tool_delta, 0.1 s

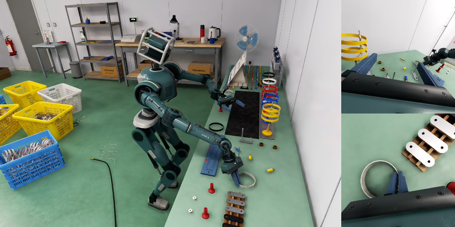R 292 870 840, 29 87 -40, -82 0 -58, 4. L 385 675 1294, 50 9 -86, -87 -1 -50, 110. Base. Camera 887, -3 47 88, 100 6 0

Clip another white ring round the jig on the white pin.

R500500500500500500496 L500500500 B500500500
